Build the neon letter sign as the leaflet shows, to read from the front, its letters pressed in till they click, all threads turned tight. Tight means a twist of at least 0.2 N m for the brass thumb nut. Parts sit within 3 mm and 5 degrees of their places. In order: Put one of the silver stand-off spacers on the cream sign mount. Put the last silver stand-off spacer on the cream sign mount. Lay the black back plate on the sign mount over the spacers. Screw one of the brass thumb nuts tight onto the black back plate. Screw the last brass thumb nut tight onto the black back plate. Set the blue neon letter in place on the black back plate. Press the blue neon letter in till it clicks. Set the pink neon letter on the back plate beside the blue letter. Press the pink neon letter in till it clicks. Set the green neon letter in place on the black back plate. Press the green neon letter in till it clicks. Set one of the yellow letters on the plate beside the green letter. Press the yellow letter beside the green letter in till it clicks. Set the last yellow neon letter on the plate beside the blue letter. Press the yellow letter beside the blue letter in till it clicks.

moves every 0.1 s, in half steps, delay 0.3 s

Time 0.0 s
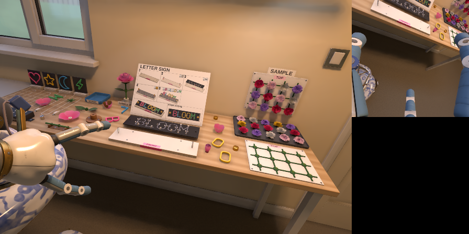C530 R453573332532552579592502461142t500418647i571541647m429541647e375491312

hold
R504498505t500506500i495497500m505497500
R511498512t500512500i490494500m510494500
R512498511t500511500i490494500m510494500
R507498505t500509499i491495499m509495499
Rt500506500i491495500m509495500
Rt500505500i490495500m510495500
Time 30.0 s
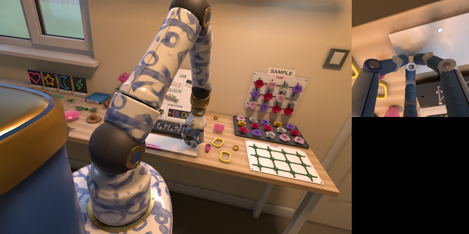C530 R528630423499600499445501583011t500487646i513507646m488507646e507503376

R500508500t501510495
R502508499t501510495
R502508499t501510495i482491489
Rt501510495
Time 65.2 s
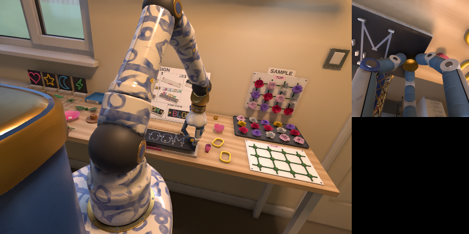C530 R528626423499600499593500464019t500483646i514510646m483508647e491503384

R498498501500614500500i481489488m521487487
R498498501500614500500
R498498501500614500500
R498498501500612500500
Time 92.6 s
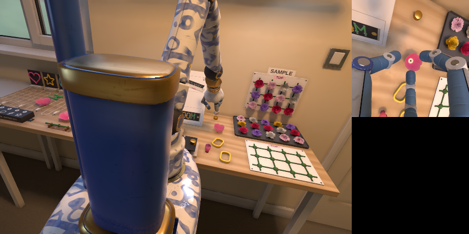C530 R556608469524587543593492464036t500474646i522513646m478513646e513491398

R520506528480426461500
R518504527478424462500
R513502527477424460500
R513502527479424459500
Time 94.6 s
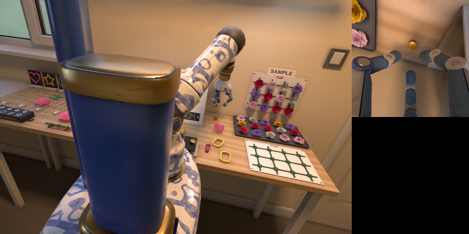C530 R570612498505599510407502536036t500474646i522513646m478513646e545523417

R503528510497466499500
R502530503500488500500
R501518502
hold
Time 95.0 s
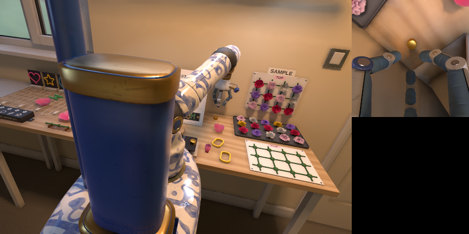C530 R571615503499600499401499485036t500474646i522513646m478513646e545540428

R500500500
hold
R500502500
R497512499
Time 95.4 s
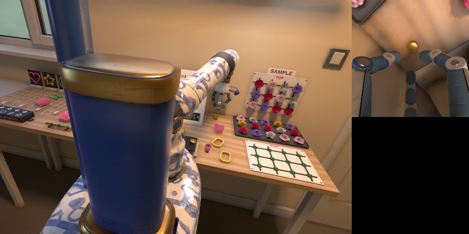C530 R571619504499600499402499479036t500474646i522513646m478513646e545543429

R497526499
R498540497500498500500
R495550496
R496552498
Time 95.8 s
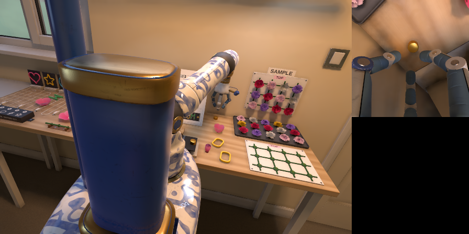C530 R571621504499600499402499480036t500474646i522513646m478513646e545543429

R499548498502500499500
R500538500
R499524498
R499512498
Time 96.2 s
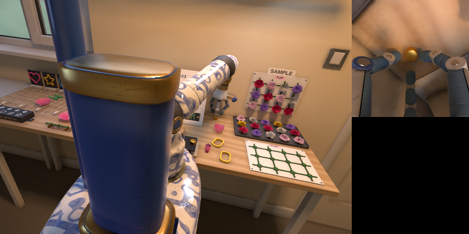C530 R570631503499600499402499479036t500474646i522513646m478513646e546546429

R500504500
hold
hold
Rt500502500i498499500m501499500
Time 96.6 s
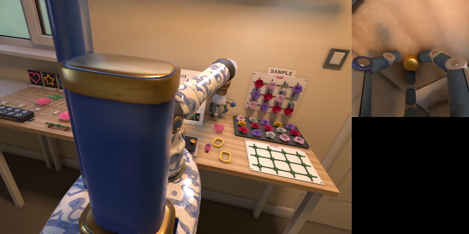C530 R570637503500600500402500479036t500474646i522513646m478513646e547549429

Rt500505500i497498500m503498500
Ri496498500
Rt500505500m503498500
Rt500505500i496498500m503498500
Rt500505500m503498500
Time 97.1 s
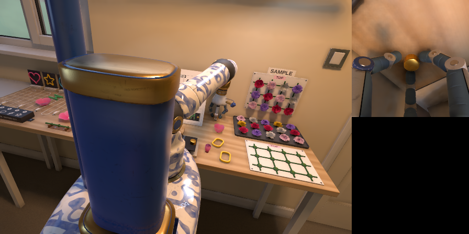C530 R570637503500600500402500479034t500475646i522512646m478513646e547549429

Rt500505500i496498500m503498500
Rt500502499i497498499m502498499
Rt500508496i489494495m510494495
Rt500513493i482490490m518490490
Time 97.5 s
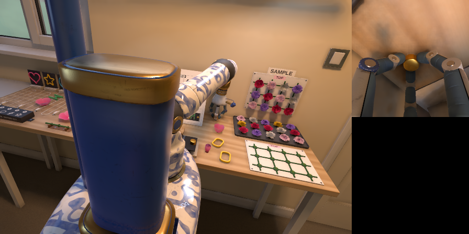C530 R570637503500600500402500479024t500482647i518510647m482511646e547549429

Rt500515492i480488488m520489489
hold
Ri482489489
hold
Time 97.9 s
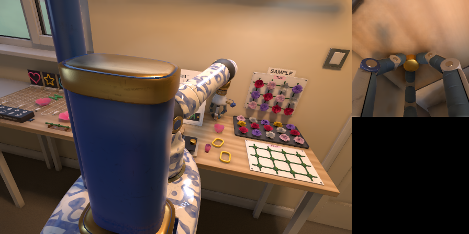C530 R570637503500600500402500479021t500484646i516510646m483510646e547549429

hold
R500480500
R500460500
R500442496505498497500
R501432493511496491500
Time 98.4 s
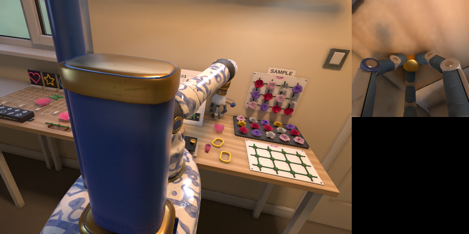C530 R570637503500600500402500479019t500484646i516509646m483509646e547549429

R505432484523492484500e515400437
R506440474536490478500e512382415
R508448461542490472500e493378410
R509458451541490470500e467388422
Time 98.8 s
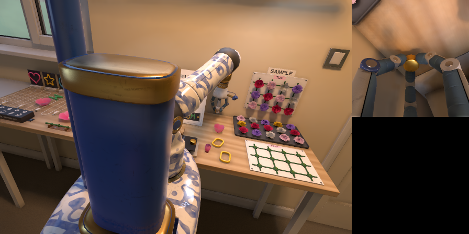C530 R570624502504600506403506477019t500484646i516509646m483509646e547538425

R510468444533488472500e451406443
R512476436523488476500e441424460
R515482425506488483500
R520486410492486486500
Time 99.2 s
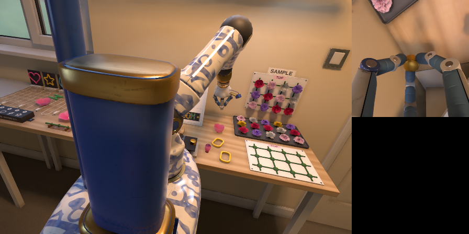C530 R573614496521592533408530475019t500484646i516509646m483509646e545513408

R530490398485484486500
R530492391482482485500
R531494388479484484500
R530494391477486483500
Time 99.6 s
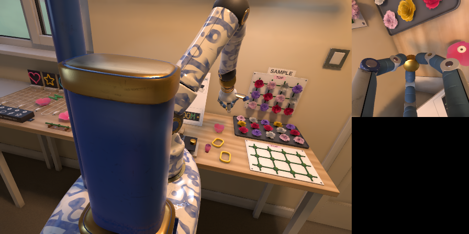C530 R578609477531585542418546467019t500484646i516509646m483509646e536500398

R527496402479488487500m519491489
R525496415485490490500
R521496435491494496500
R512498456495496498500
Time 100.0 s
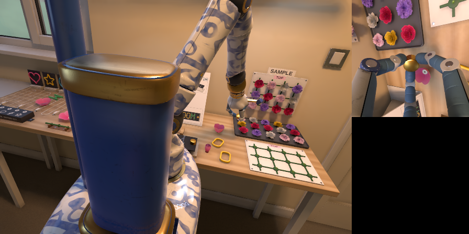C530 R584608455536586535427550453019t500484646i516509646m483509646e532493387

R506500478
R502500495
hold
R500500500
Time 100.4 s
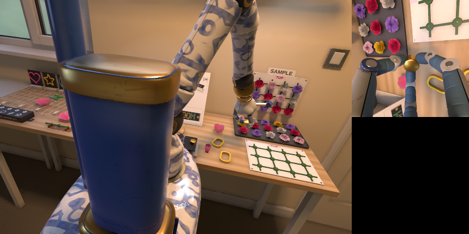C530 R588607440538587531432549445019t500484646i516509646m484510646e531491379

hold
B500502500
B500507500
B499512500
B499516500
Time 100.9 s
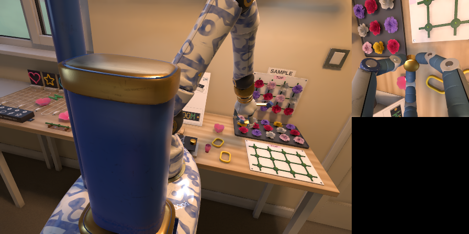C530 R588607440538587531432549445019t500484646i516509646m484510646e531490379

B499521500
B499525500
B498529500
B498533500
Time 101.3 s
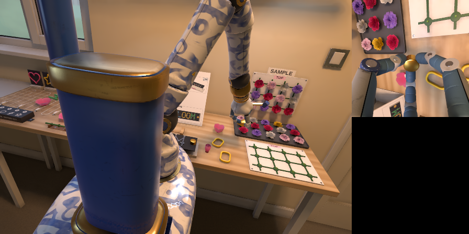C530 R584607440538587531432549445019t500484646i516509646m484510646e526490380

B498538499
B498541499
B497544500
B497547500
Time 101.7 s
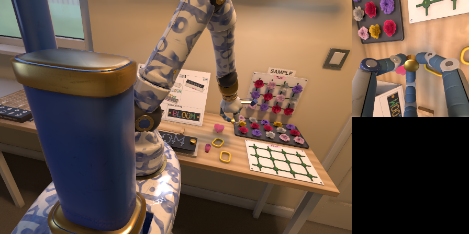C530 R572607442538587531432549445019t500484646i516509646m484510646e514490382

B497549500
B497552500
B497554499
B497555499
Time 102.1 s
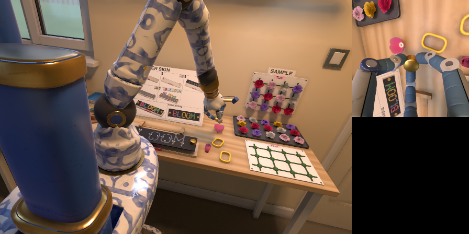C530 R553607445538587530432549445019t500484646i516509646m484510646e495490384

Rt500513493i481490488m518490489 B497556500
B497557500
B497557499
B497557499
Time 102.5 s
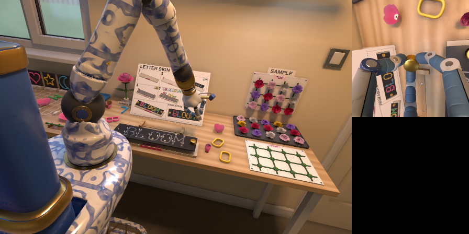C530 R530607449538587530432549445019t500484646i516509646m484510646e472490388

B497557500
B497556500
B497555500
B497553499
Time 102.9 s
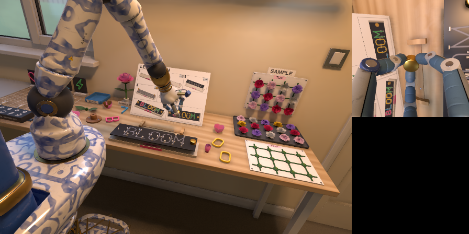C530 R508607452538587530432549445019t500484646i515509645m483510645e447490392

B497551499
B497548500
B497546500
B498543500
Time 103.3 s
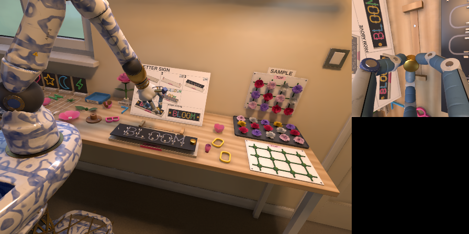C530 R484607456538587530432549445019t500484646i515509645m483509645e423490396

B498539500
B498535500
B498532499
B498528499
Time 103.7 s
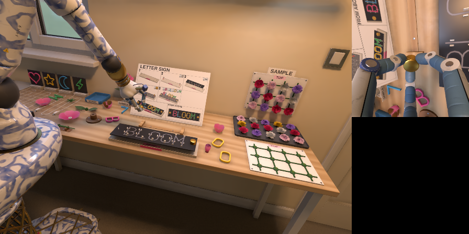C530 R464607459538587530432549445019t500484646i515509645m483509645e403490399

B499523500
B499519500
B499514500
Ri482489489m519491489 B499510500
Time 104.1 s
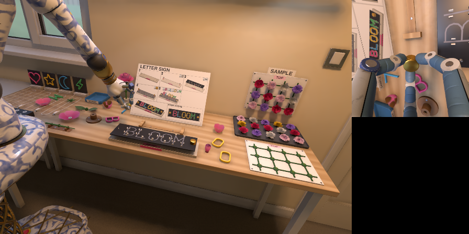C530 R449607461539587530432549446019t500484646i515509645m483509645e389490401

hold
hold
hold
hold
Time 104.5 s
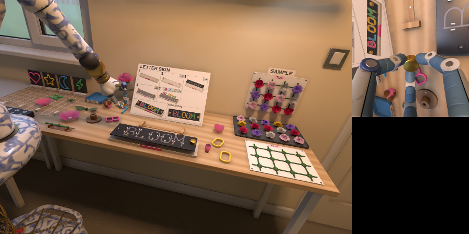C530 R441607462539587530432549446019t500484646i515509645m483510645e383490402

hold
hold
R501500497
R498506485495498503500
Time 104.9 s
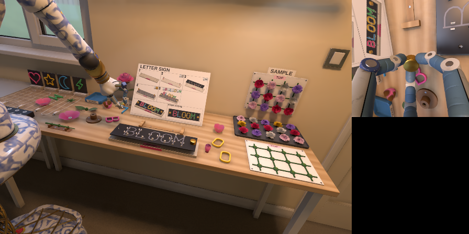C530 R441607462538587530432549446019t500484646i516509645m484510645e383490402

R497514471491496508500
R499518462480492518500
R498520457473490529500
R498522457468488537500
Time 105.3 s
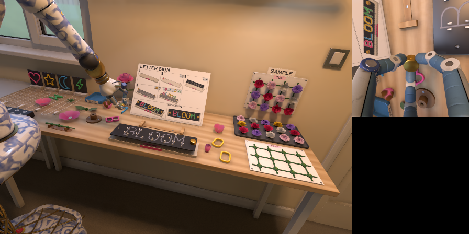C530 R441607461538588529432548444019t500484646i516509645m484510645e383491401

R497524455467486540500
R496524456473488534500
R496526461482490524500
R497532474489494513500
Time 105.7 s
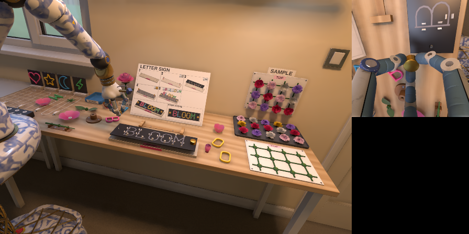C530 R440612452519597514429523433019t500484646i516509645m484510645e396497390

R500534488
R501522497
hold
hold
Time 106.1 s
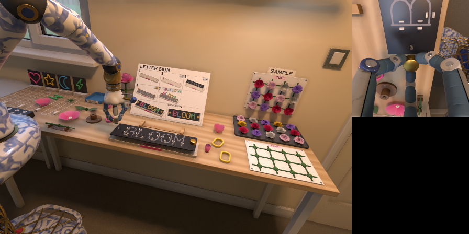C530 R438619443499600500433499426019t500484646i516509645m484510645e406505388

hold
R502500499
R506504499
R511506498
R511506498
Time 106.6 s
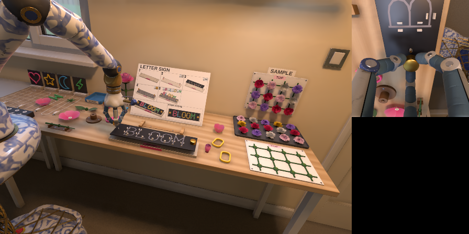C530 R438621443499600500433499426019t500484646i516509645m484510645e408506388

R508504498
R506506499
R504508500
R500508500
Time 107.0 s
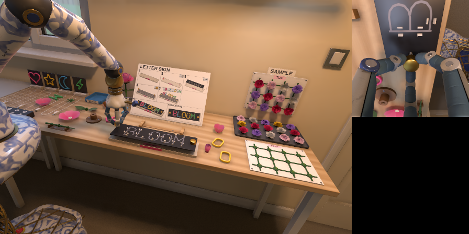C530 R440622443499600500433499426019t500484646i516509645m484510645e409508388

R500506500501498497500
R500506500
R500506500500500500500
R500508500
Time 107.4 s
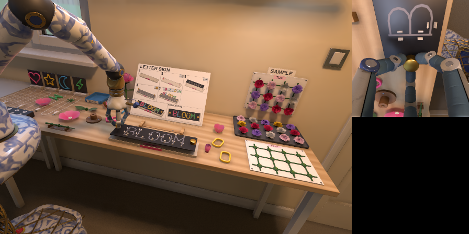C530 R441624442499600500433499426019t500484646i516509645m484510645e410509389

R500508500
R500506500
hold
hold
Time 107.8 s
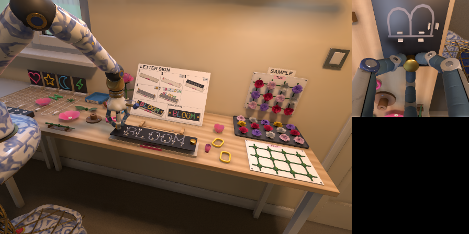C530 R441625443500600500433500426019t500484646i516509645m484510645e410509389

R500500500500512500500
R502500499500530500500
R502500499500564500500
R502500499500596500500i481490489m518489489
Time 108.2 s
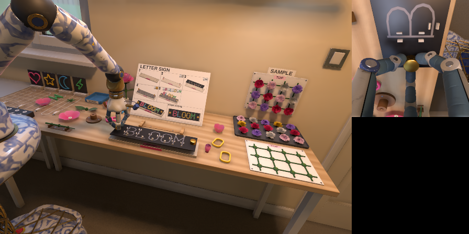C530 R441626443500600500433500426019t500484645i516509645m484510645e411510389

R501500497500610500500
R501500497500614500500
R501500497500614500500
R500500500500614500500
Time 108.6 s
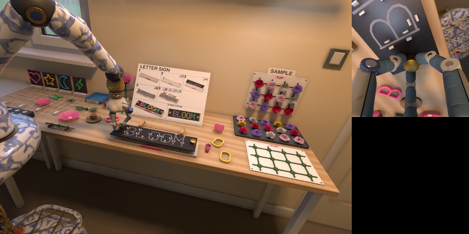C530 R441626442500600500407500463019t500484645i516509645m484510645e408507393

R500500500500614500500
R499500498500614500500
R499500498500612500500
R500500500500612500500
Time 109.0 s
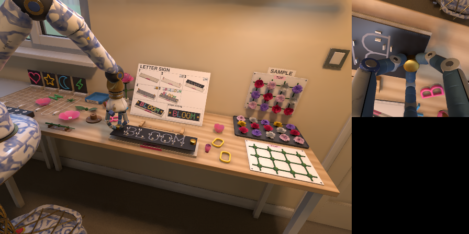C530 R441626442500600500417500556019t500484645i516509645m484510645e404504400

R500500500500614500500
R498500501500614500500
R498500501500614500500
R498500501500614500500
